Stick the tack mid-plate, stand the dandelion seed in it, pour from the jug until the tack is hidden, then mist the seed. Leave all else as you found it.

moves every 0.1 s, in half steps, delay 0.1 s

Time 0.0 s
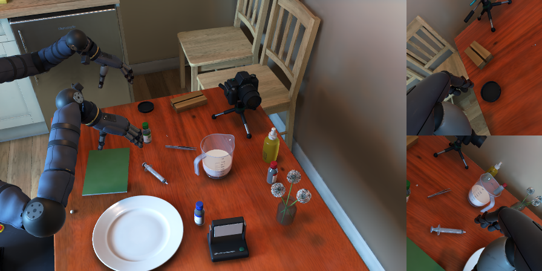C543 R436714470500600500596500527096t515488623i521606624m504606625r487607622l472604602e408691386 L416725566500600500404500473096t515512623i521394624m504394625r488393622l472396602e334720595

hold
R500496500 L500496500
R500484500e500484500 L500484500e500484500
R500468500e500466500 L500468500e500466500
R498454499e500456500 L500454500e500456500
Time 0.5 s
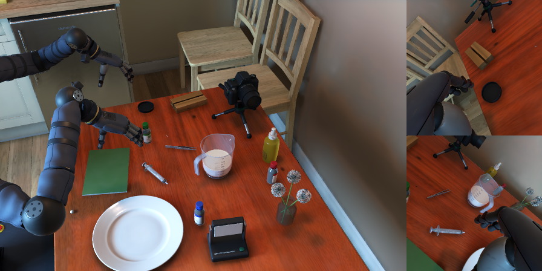C543 R436711470500600500596500527096t515488623i521606624m504606625r487607622l472604602e408690386 L416722566500600500404500473096t515512623i521394624m504394625r488393622l472396602e334718595

R498446499e501452503 L498446499e504452501
R500450500e501456503 L498450499e504456501
R500462500e502462501 L500462500e501464498
R500462500e500462500 L500462500e498462499
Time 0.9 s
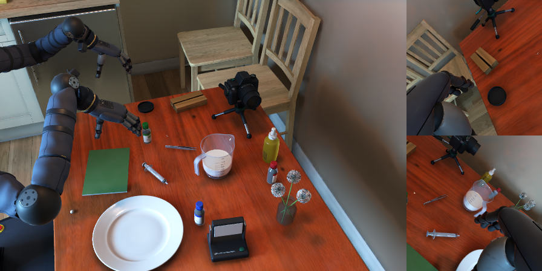C543 R436701470500600500596500527096t515488623i521606624m504606625r487607622l472604602e408680387 L415712566500600500404500473096t515512623i521394624m504394625r488393622l472396602e335709596

R500458500e500458500 L500458500e498458499
R500454500e500454500 L500454500e500454500
R500456500e500454500 L500456500e500454500
R500464500e499458497 L500464500e496458502
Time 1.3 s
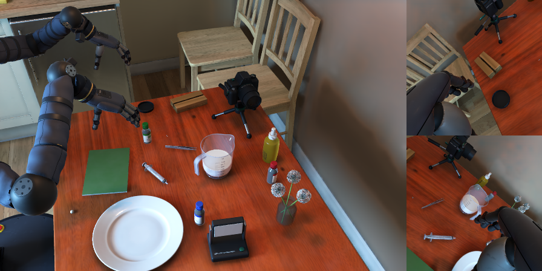C543 R436691470500600500596500527096t515488623i521606624m504606625r487607622l472604602e408671387 L416703566500600500404500473096t515512623i521394624m504394625r488393622l472396602e335700595

R500478500e499470497 L500478500e494470501
hold
hold
R500500500
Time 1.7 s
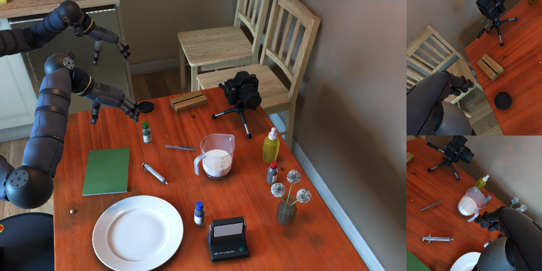C543 R436688470500600500596500527096t515488623i521606624m504606625r487607622l472604602e408665386 L416699566500600500404500473096t515512623i521394624m504394625r488393622l472396602e334693595

hold
hold
hold
Ri498500500m500487500r500495501
Ri496500500m500461491r500472499l501485506
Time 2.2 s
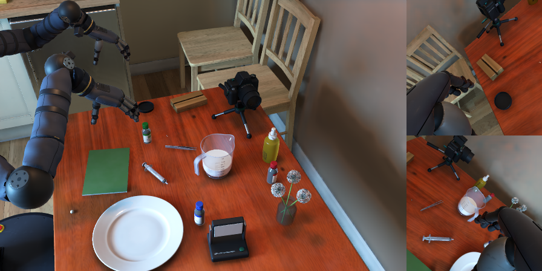C543 R436688470500600500596500527096t515488623i521606624m504606625r487607622l472604602e408665386 L416699566500600500404500473096t515512623i521394624m504394625r488393622l472396602e334693596

Ri495500500m501443468r501440477l505454502
Rm502453453r502441452l507436478
Ri498500500m502476459r504465447l506452454
Rm501494478r503491467
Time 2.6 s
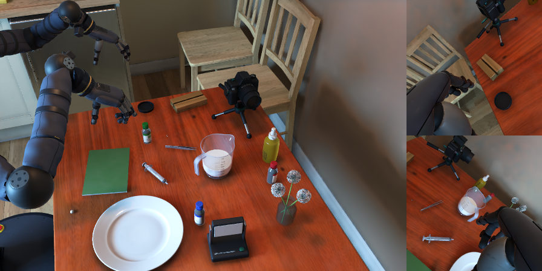C543 R436688470500600500596500527074t515488623i516605624m505550596r488549601l474559604e408665386 L416699566500600500404500473096t515512623i521394624m504394625r488393622l472396602e334693595

Rr500499491l501499477
Rr500500498l500501493
R497502498500498500500t500506501i499494501r500500498l500501496
R493508496500490500500t500512501i499489501
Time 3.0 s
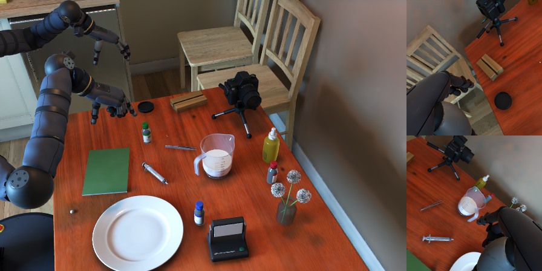C543 R436687470500600500596500527072t515488623i516605624m506544575r490540569l479539562e408665386 L416699566500600500404500473096t515512623i521394624m504394625r488393622l472396602e334693595

R490518491500482500500t500512501i500488501
R483528486500472500500t500511499i500487494
R478534483500466500500t500511493i500487488
R477538480500464500500t500513484i501487483
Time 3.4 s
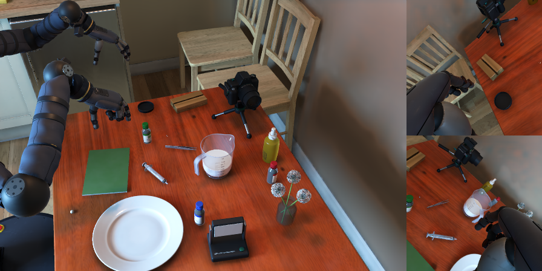C543 R433691468500600500592500539051t515501624i515591624m506544575r490540567l478539559e406668381 L416699566500600500404500473096t515512623i521394624m504394625r488393622l472396602e334693595

R476538482500464500500t500511484i501490488
R478536483502464501500t501510488i502490494
R478536483502464501500t501511495i501490498
R478536483500464500500t502510499i501495500
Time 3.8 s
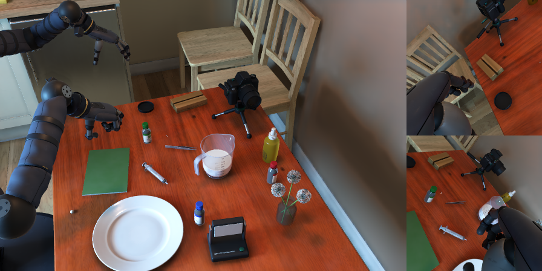C543 R428699464500600500578500563028t516516608i516575608m506544575r490540567l478539559e400673372 L416699566500600500404500473096t515512623i521394624m504394625r488393622l472396602e334693595

R478538483500462500500t500503500i500495500
R478538483500462500500
R476536482502464501500t499499500
R476536482502464501500t500502500i500499500
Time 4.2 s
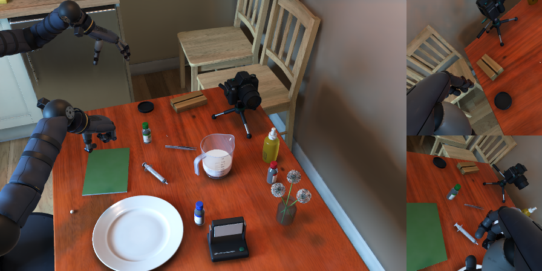C543 R424707461500600500558500582017t517523607i517568608m506544574r490540567l478539559e393676364 L416699566500600500404500473096t515512623i521394624m504394625r488393622l472396602e334693595

R478536483500464500500t501504500
R478538483500464500500t500500499i500498499
R478538483500464500500t501503498i501495498m500500498r500501498l500500499
R479536481500464500500t500500499i500499500m500500499r500500499l501500500
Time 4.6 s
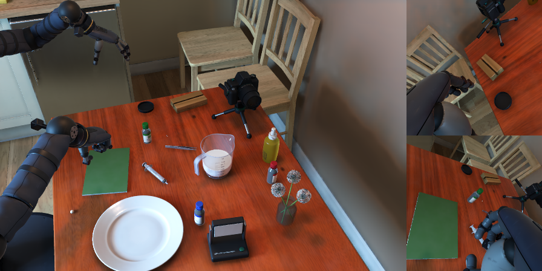C543 R419715457500600500534500594015t517525607i517567608m506544574r490540567l478539559e388677358 L416699566500600500404500473096t515512623i521394624m504394625r488393622l472396602e334693595

R478536483500462500500t500503499i500498499m500500499r500500499
R478538483500462500500t500501501i499502501m500500501r500500501l500500501e488500489
R478538483500464500500
R478536483500464500500
